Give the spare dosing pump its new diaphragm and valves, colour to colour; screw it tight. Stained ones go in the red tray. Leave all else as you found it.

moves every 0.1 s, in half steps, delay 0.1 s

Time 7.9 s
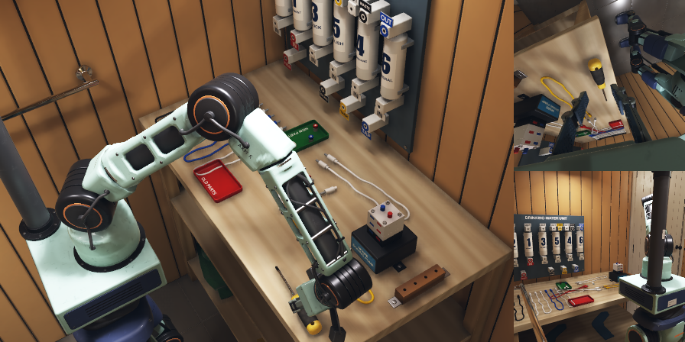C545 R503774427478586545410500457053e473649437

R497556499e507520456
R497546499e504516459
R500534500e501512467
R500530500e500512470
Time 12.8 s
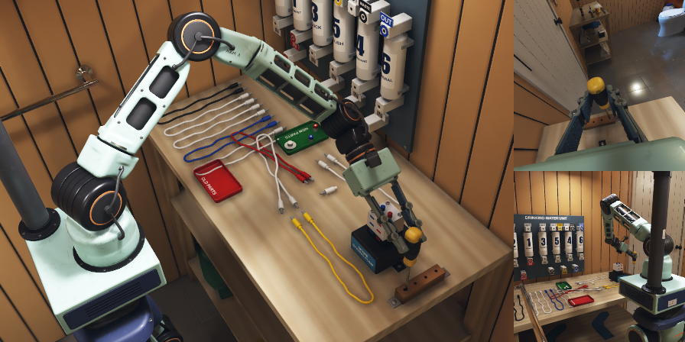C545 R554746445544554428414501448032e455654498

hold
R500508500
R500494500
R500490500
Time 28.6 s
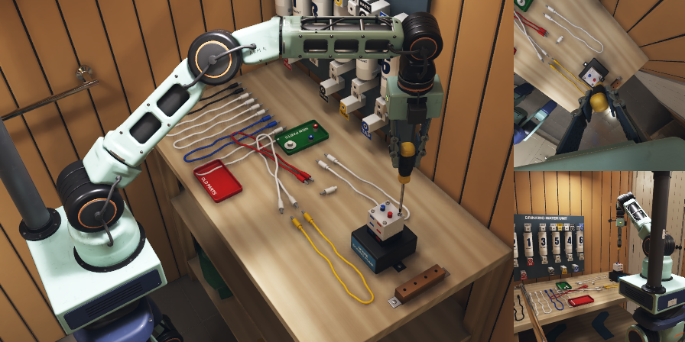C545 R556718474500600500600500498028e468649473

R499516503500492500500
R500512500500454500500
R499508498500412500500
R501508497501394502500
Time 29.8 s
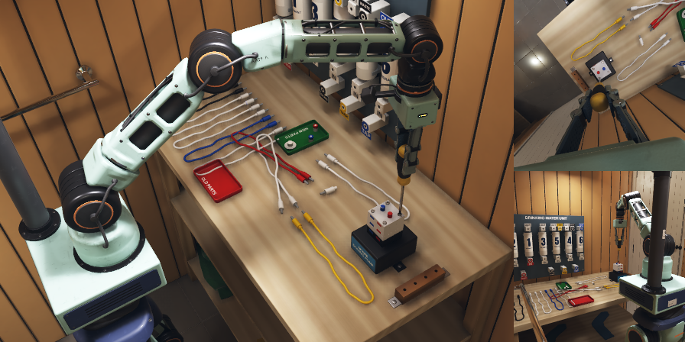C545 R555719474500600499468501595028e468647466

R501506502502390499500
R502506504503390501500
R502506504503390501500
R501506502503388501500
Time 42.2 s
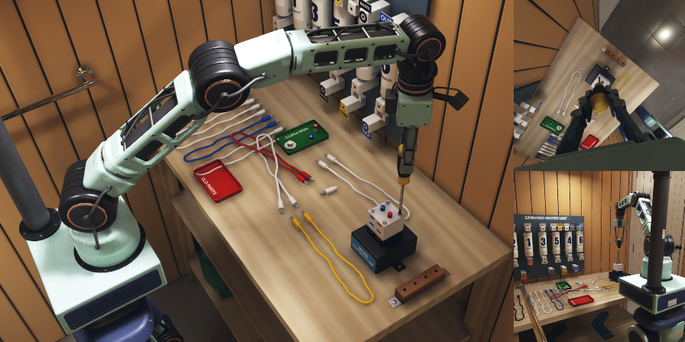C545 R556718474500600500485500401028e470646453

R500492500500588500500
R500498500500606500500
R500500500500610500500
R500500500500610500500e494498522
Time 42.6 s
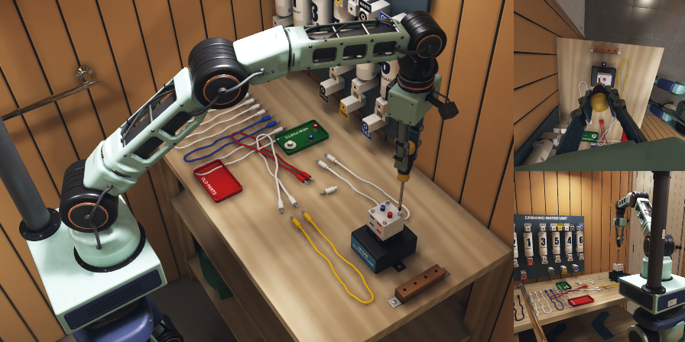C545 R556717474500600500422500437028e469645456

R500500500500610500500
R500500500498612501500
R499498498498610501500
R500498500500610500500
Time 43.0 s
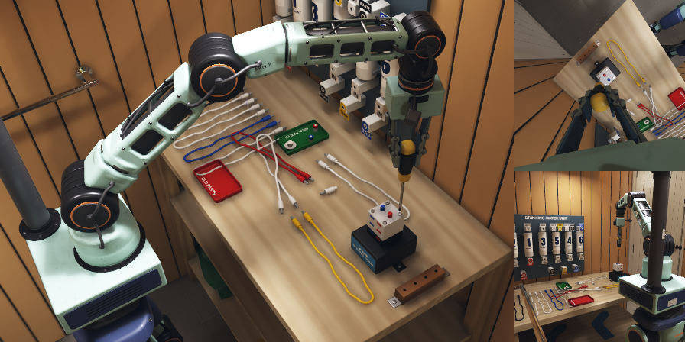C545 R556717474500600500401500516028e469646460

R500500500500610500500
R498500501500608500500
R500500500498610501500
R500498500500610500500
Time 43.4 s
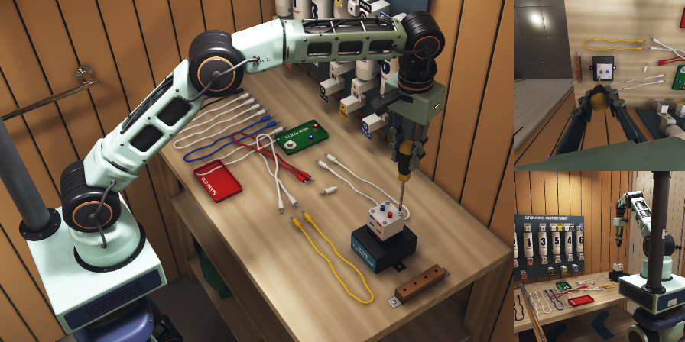C545 R556716474500600500445500583028e468646464

R500500500500610500500
R500500500500612500500
R500500500500612500500
R501500502500610500500
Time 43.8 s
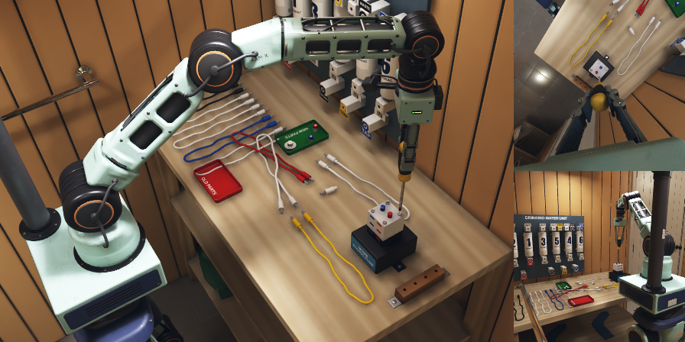C545 R556717474500600500515500599028e468646466

R500500500500610500500
R502500499500610500500
R502502499500610500500e503512521
R500502500500610500500
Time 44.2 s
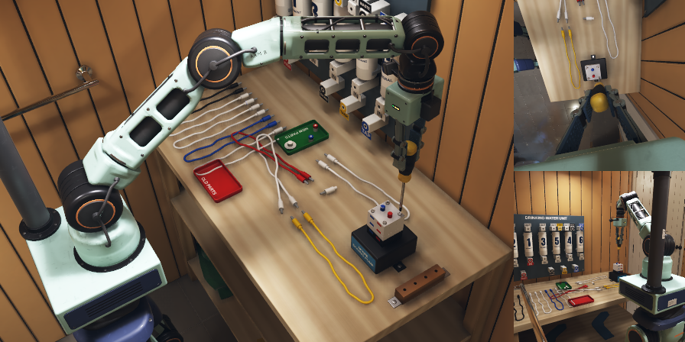C545 R556717474500600500583500555028e468647469

R500504500498602501500
R500510500498564501500
R500516500500514500500
R500512500502458499500
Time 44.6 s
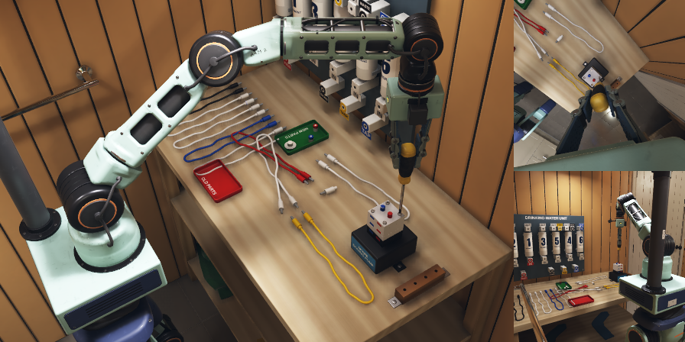C545 R556718474500600499600500499028e468650473

R500508500500412500500
R502508499501392502500
R502508499501388502500
R500508500502390499500
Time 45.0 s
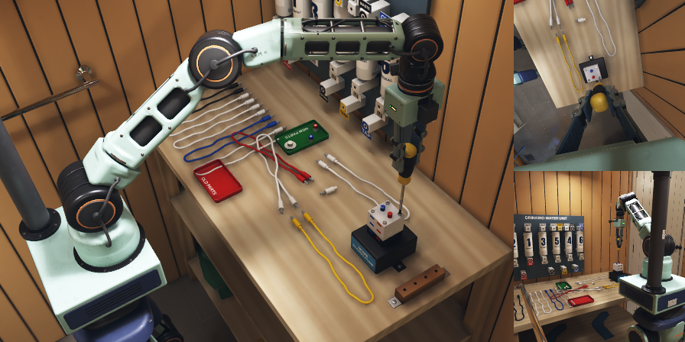C545 R556718474500600500575500567028e468648469

R500508500502386499500
R502508499500386500500
R502508499500386500500
R502508499500386500500
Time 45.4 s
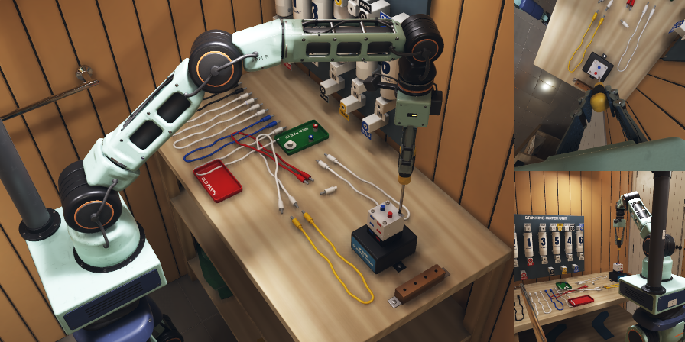C545 R556718474500600499501501600028e468647466

R502508499502386499500
R503508501502386499500
R503508501500386500500e502496490
R503506501500386500500e502498490
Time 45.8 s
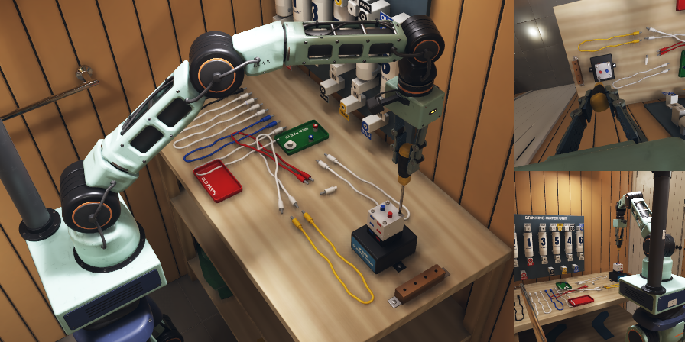C545 R556719474500600500433500574028e469646463

R501506502502388499500
R500506500502388499500
R500506500502388499500
R503506501501388502500
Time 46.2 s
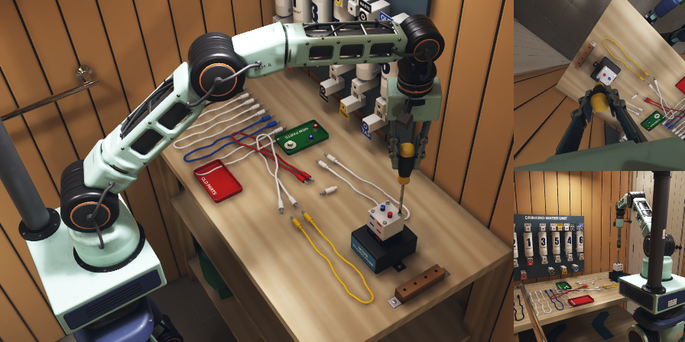C545 R556719474500600499401500489028e469645459

R503506501501388502500
R500506500503386501500
R500506500502386499500
R500506500502388499500
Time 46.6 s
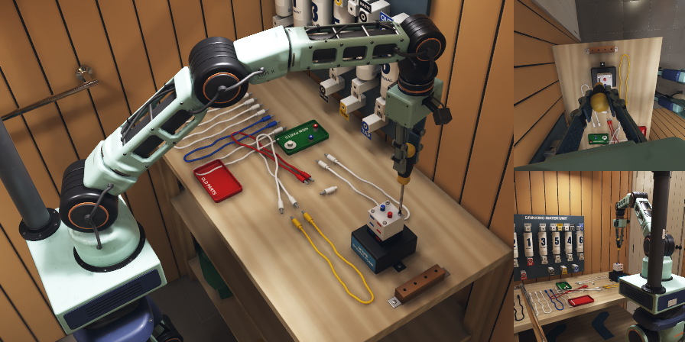C545 R556719474500600499441500420028e470646455

R501506502501394502500
R500506500501434502500
R500506500503476501500
hold
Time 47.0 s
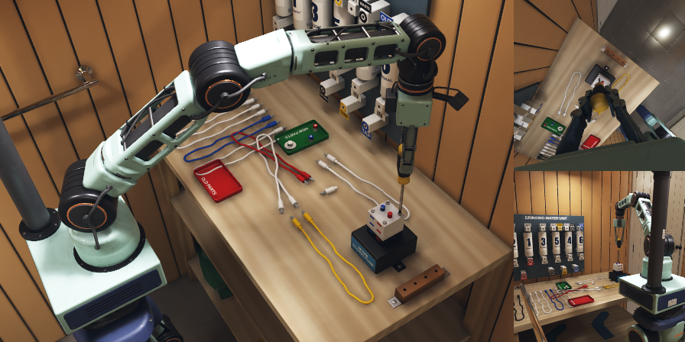C545 R556718474500600500486500401028e470646453

hold
R501496502500502500500
R499486503500512500500
R500484500500548500500
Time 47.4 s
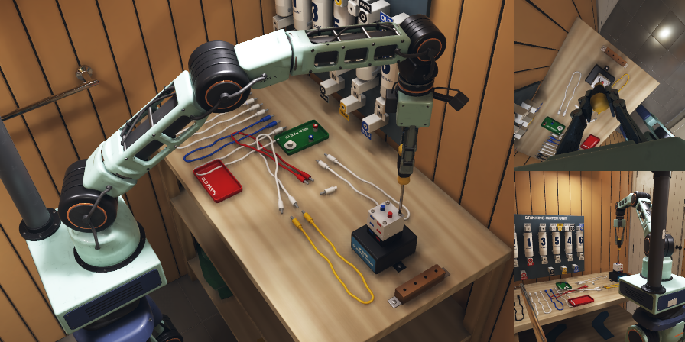C545 R556717474500600500482500402028e470646453

R500492500500588500500
R500498500500608500500
R498500501500610500500
R498498501500608500500
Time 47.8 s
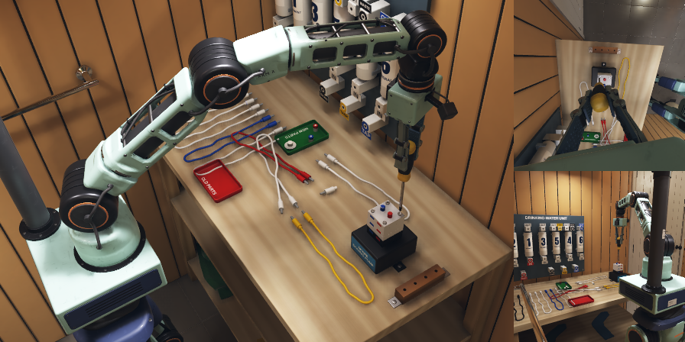C545 R556716474500600500428500431028e470645455

R500498500500610500500
R500500500498610501500
R500500500498610501500e499504522
R500500500500610500500
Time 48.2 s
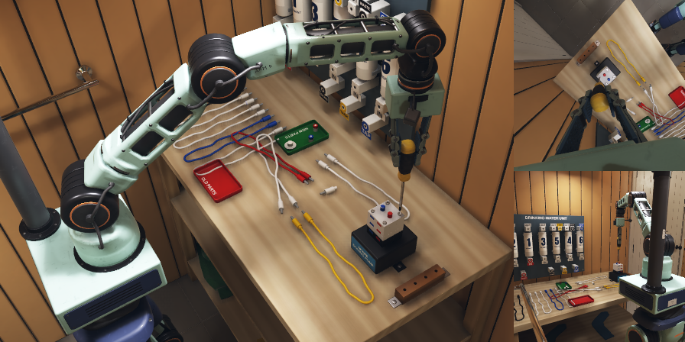C545 R556716474500600500400500507028e469645458

R500500500500610500500
R500500500500610500500
R501500502500610500500
R500500500500610500500
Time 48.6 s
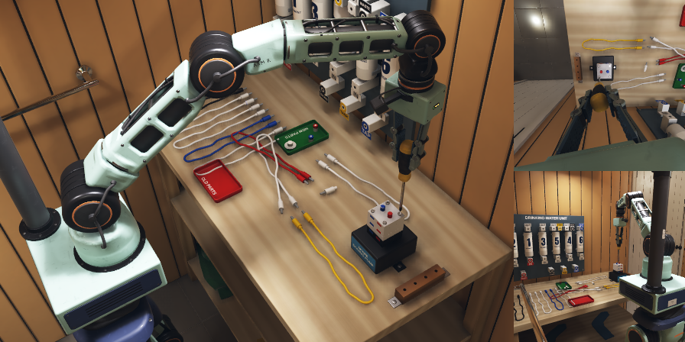C545 R556716474500600500438500578028e469646462

R500500500500608500500
R500500500500610500500
R500500500500610500500
R500500500500608500500
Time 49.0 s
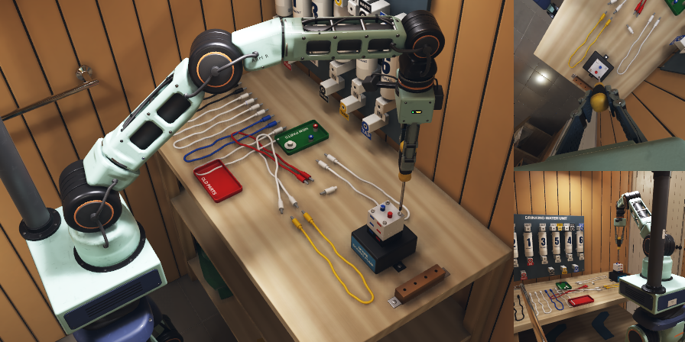C545 R556716474500600500517500599028e468646465

R502500499500608500500
R502500499500610500500e503510521
R500500500500610500500
R500502500498610501500
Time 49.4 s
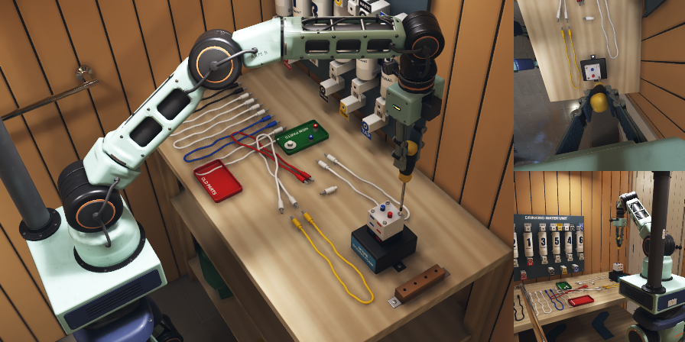C545 R556717474500600500584500555028e468648469

R499504498499602503500
R500512500500566500500
R499516498500516500500
R500510500500456500500
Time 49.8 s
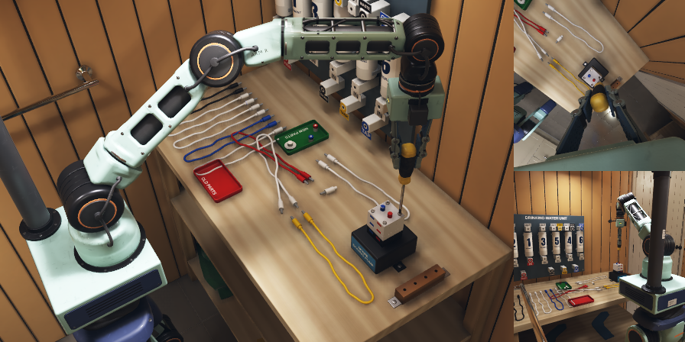C545 R556718474500600500600500500028e468649472

R500508500500412500500
R502508499500392500500
R501508497500388500500
R502508499500388500500
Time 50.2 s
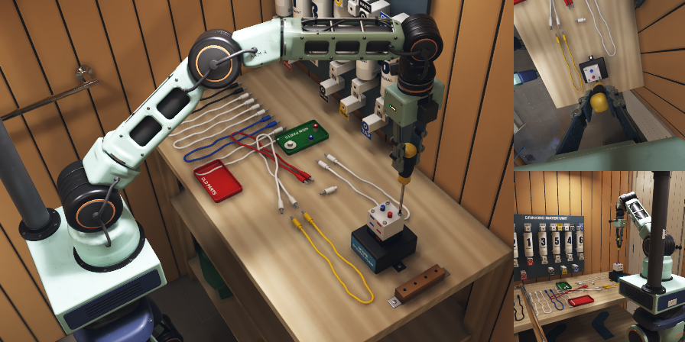C545 R556718474500600499574500567028e468648469

R502508499500386500500
R502508499500386500500
R502508499500390500500
R502508499502388499500
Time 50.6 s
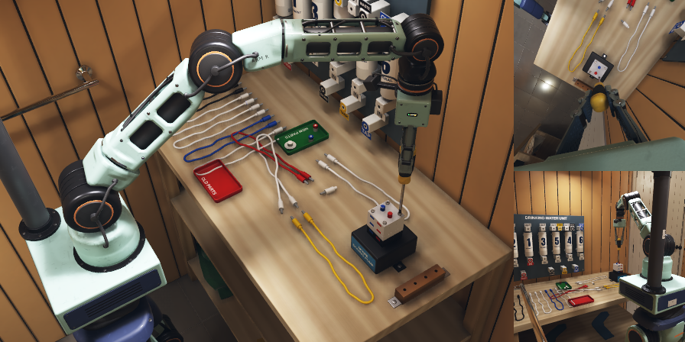C545 R556718474500600499500501600028e468647465

R502508499502386499500
R502508499500388500500e502498490
R503508501500388500500
R503506501500388500500
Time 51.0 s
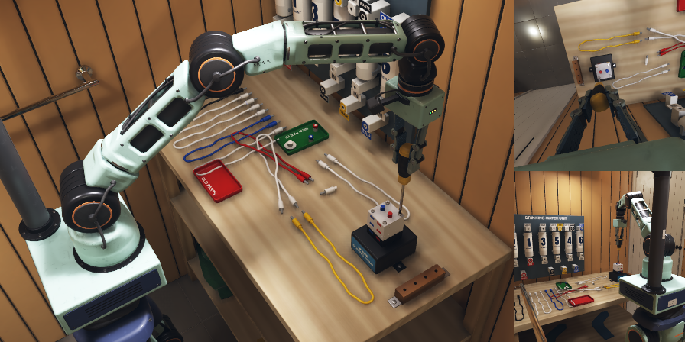C545 R556718474500600499425500567028e469646462

R502506499502388499500
R502506499502386499500
R500506500500388500500
R501506502500390500500
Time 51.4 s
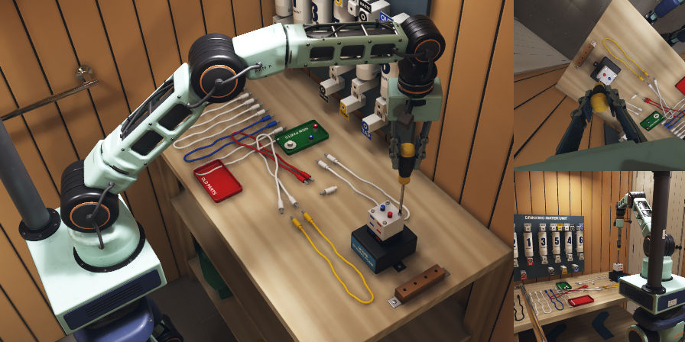C545 R556718474500600500400500500028e469646459

R500506500500388500500
R502506499501388502500
R502506499501388502500
R500506500500388500500
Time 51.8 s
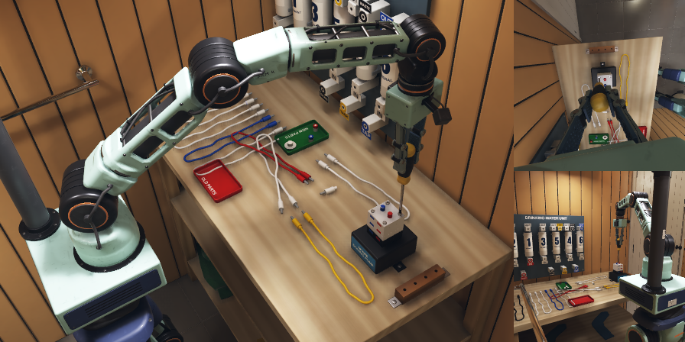C545 R556718474500600499433500426028e470646456

R500506500500394500500
R500506500501432502500
R502506499501476502500
hold
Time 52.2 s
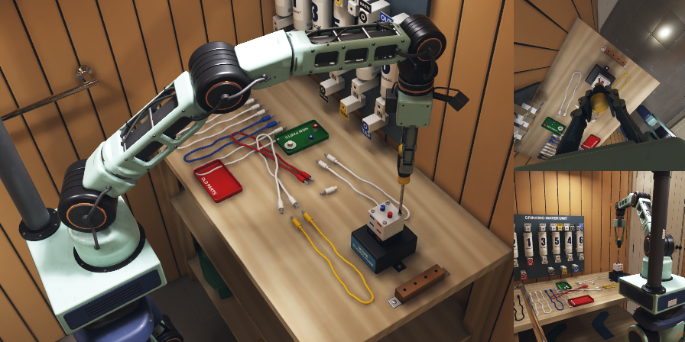C545 R556718474500600500487500401028e471646453

R500506500500498500500
hold
R500502500
R500482500
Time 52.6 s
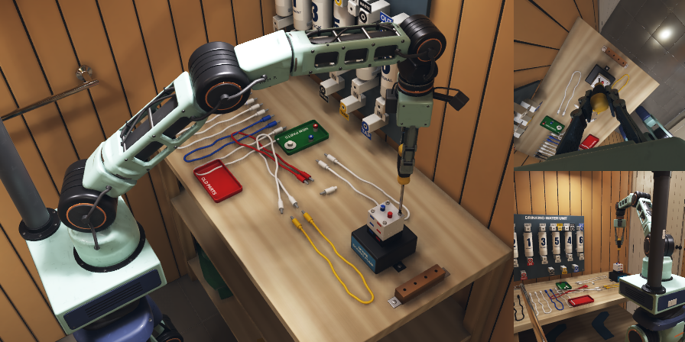C545 R556718474500600500487500401028e470646452

R496464502500502500500
R473468508500516500500
R445488513500530500500
R433498516500536500500
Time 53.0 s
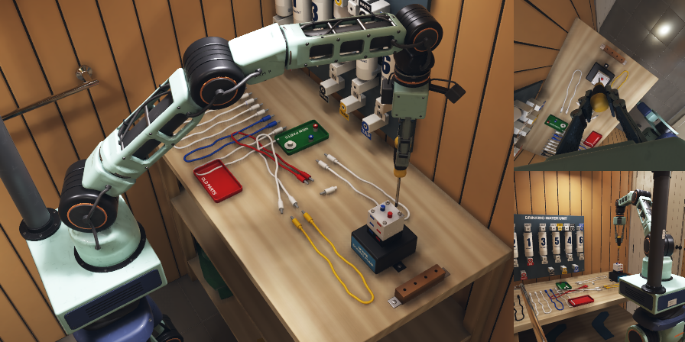C545 R552714475500600500479500402028e468643453

R435498516500542500500
R460498509499564503500
R488500503499588503500
R503502501501600502500e497500523
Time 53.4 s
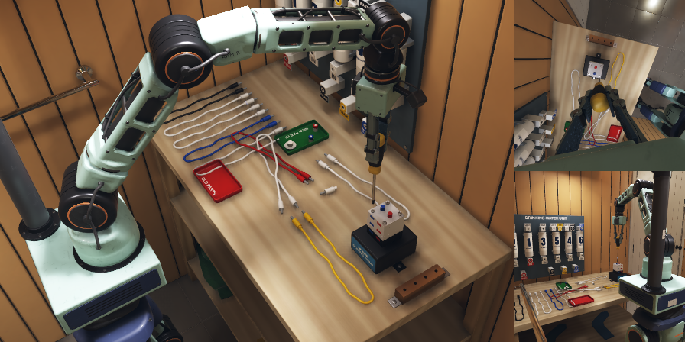C545 R541713478500600500433500425028e457633454

R502500499500602500500
R498498501500604500500
R498500501500602500500
R502500499498602501500
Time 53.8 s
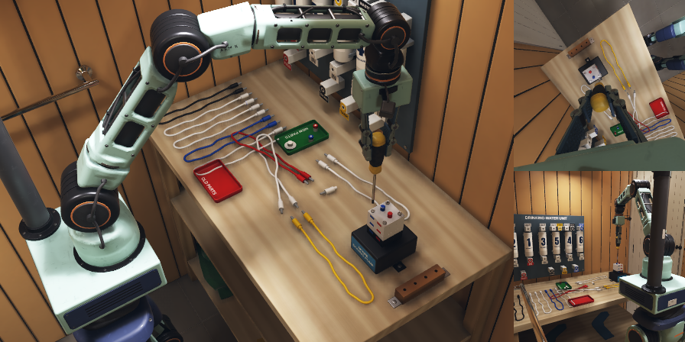C545 R541713478500600500400500493028e456633459

R501500502498604501500
R501500502500604500500
R500500500500604500500
R500498500500602500500
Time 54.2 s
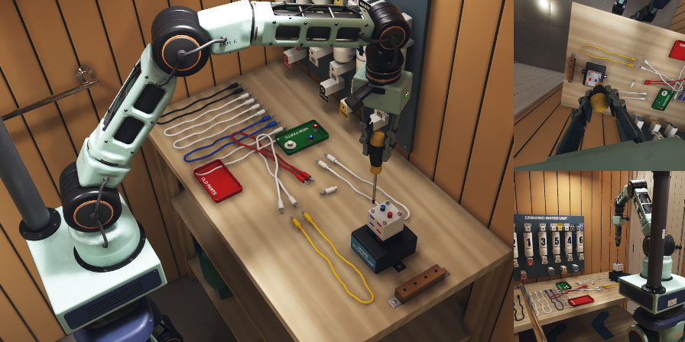C545 R541713478500600500419500559028e455633462

R500500500498604501500
R500500500498604501500
R500500500500602500500
R500502500500604500500
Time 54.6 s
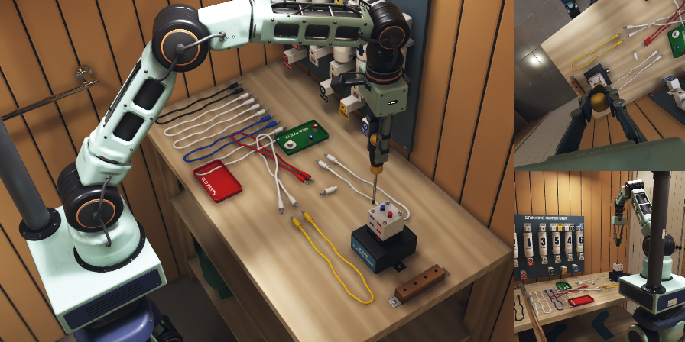C545 R542713478500600500493500600028e455634466

R499504498500604500500
R500504500500602500500e498508525
R500502500500604500500
R500502500500604500500
